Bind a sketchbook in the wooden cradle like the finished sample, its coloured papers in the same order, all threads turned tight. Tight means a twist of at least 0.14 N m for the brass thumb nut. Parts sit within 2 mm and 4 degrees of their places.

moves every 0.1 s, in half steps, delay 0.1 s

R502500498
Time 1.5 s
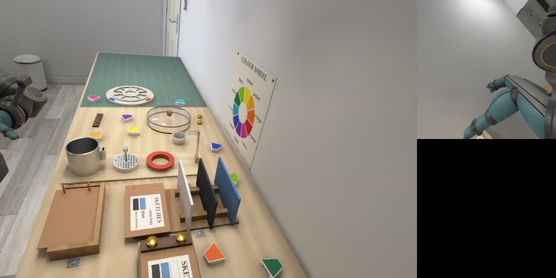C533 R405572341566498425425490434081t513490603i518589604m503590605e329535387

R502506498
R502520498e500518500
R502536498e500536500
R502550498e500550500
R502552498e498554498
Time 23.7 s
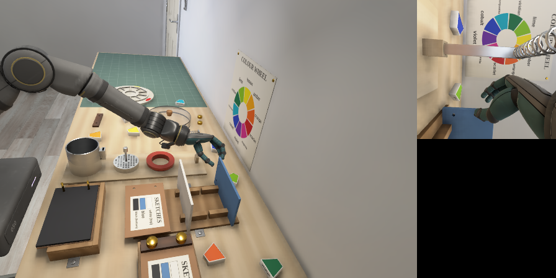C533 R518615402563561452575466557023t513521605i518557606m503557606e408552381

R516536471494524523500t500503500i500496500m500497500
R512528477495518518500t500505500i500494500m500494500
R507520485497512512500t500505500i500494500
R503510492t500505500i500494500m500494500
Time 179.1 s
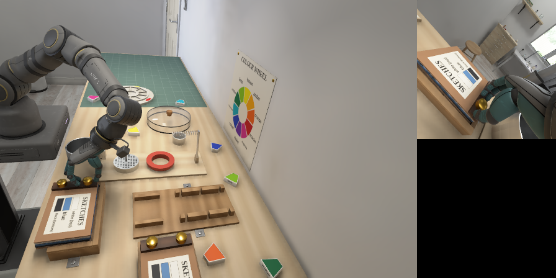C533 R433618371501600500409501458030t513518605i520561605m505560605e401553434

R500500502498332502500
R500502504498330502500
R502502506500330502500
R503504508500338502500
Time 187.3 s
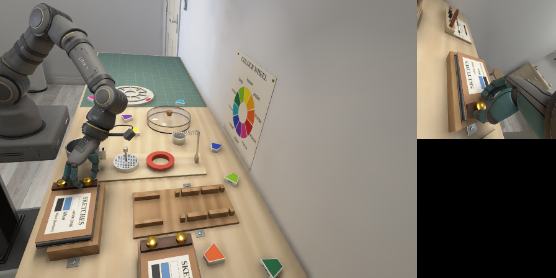C533 R432618371500600500453500412030t512518605i520560605m505561605e390541442

R502504506500336500500
R503504508500358500500
R503502508500382498500
R502498504500402498500
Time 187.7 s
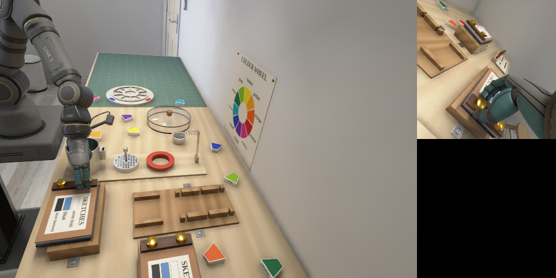C533 R432619372499600501534501406030t512518605i520560605m505561605e372530438

R502496500500416498500
R500496496498424498500
R500496496498428498500
R500496496498426498500
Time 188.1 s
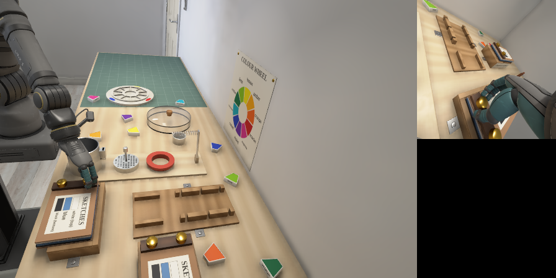C533 R432619372499600501572501431030t512518605i520560605m505561605e363527430

R502496498498420498500
R504496500500416498500
R506496503500404498500
R506496505502382498500
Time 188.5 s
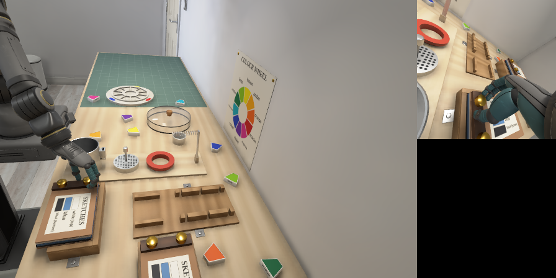C533 R432619371499600500594502466031t512518605i520562605m505561605e360528423

R506496500502360496500
R504498498502344496500
R500500498502336496500
R498500500502334498500
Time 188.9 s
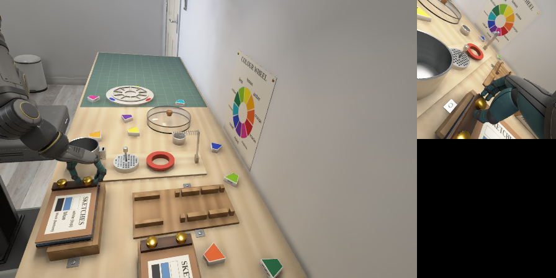C533 R433618372499600500593501538030t512518605i520560605m505561605e363532412

R496502500500334500500
R496502500500334500500
R498500498500334500500t500506499i500497500m501497500
R498500498500334502500t500507499i500496500m501496500
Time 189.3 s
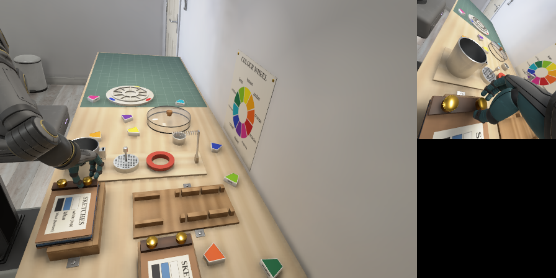C533 R433618372501600499528501596030t512518605i520560605m505561605e373545398

R500498500500350502500t500507500i500496500m500495500
R500498502500394502500i500496500m500495500
Rt500503500i500496500m500495500
R500498502500476502500t500499500i500496500m500495500
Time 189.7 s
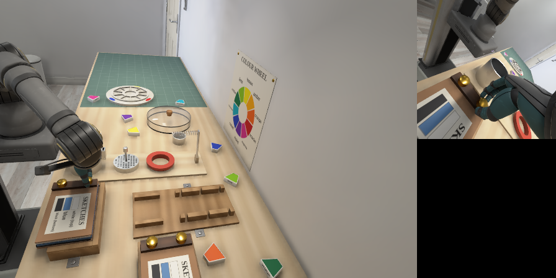C533 R433618371501600500457501590018t513524605i520555605m505555605e384557395

Ri500495500m500501500
Ri500495500
Ri500497500
R502498500500514500500t500507498i499499499m500496499
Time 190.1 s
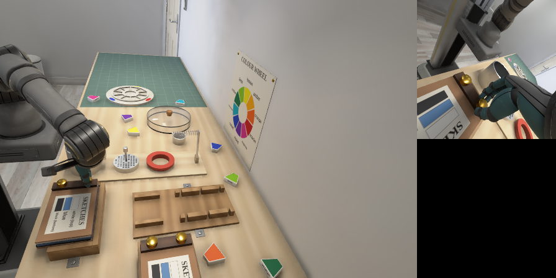C533 R433618372500600500451500587018t513523605i520551606m506555605e386558395

R502500500500558500500t501509498i499498499m500494499
R502500500500606500500i499497499
R500498500500640500500t501508498i499496498
R500498500500658500500t501510497i499495498m499494498
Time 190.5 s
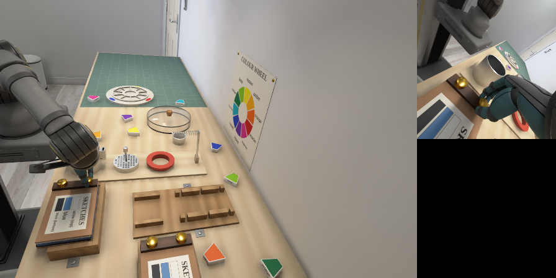C533 R433618372500600500481500598015t513525604i520552605m506553606e383556395

R500498500500664500500t501511497i499494498
R500498500502668500500t501513496m499493497
R500496498502670500500t501514496i499494498m500492497
R498498498500668500500t501515495i499493498
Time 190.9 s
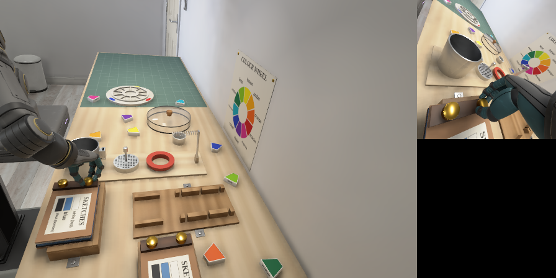C533 R433619372500600500562500578014t513525604i520551605m505553605e371542399

R498498498500668500500m500492497
R496498498500660500500i499494498
R496498498500640500500
R496498498498616500500
